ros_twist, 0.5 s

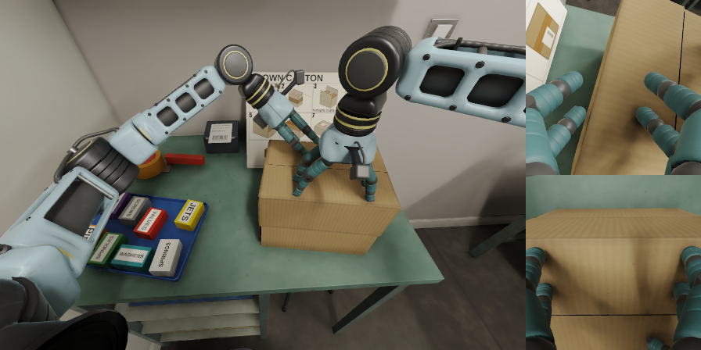R 428 -15 205, 0 0 -100, -22 98 0, 112, tips 19 -67 131, 19 67 131, -19 67 130, -19 -68 130. L 553 62 212, 15 -70 -70, -88 -42 23, 52, tips 18 34 131, 19 -34 131, -19 -34 131, -19 30 131. Base. Head 18 46. Camera 125 26 514, 67 22 -71, 31 -95 0

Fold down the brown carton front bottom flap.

right_twist: {linear: {x: -0.011, y: -0.002, z: 0.041}, angular: {x: 0.00, y: 0.00, z: 0.00}}
right_gripper: {position: 0.111}
right_thumb: {thumb_x: 0.000, thumb_y: 0.000, thumb_z: 0.000}
right_index: {index_x: 0.000, index_y: -0.004, index_z: 0.001}
right_middle: {middle_x: 0.000, middle_y: -0.006, middle_z: 0.004}
right_ring: {ring_x: 0.000, ring_y: 0.005, ring_z: 0.002}
left_twist: {linear: {x: 0.014, y: -0.006, z: 0.034}, angular: {x: 0.00, y: 0.00, z: 0.00}}
left_gripper: {position: 0.052}
left_thumb: {thumb_x: 0.000, thumb_y: 0.000, thumb_z: 0.000}
left_index: {index_x: 0.000, index_y: 0.000, index_z: 0.000}
left_middle: {middle_x: 0.000, middle_y: 0.000, middle_z: 0.000}
left_ring: {ring_x: 0.000, ring_y: 0.013, ring_z: 0.000}
cmd_vel: {linear: {x: 0.000, y: 0.000}, angular: {z: 0.000}}
head: {pan: 0.00, tilt: 0.00}
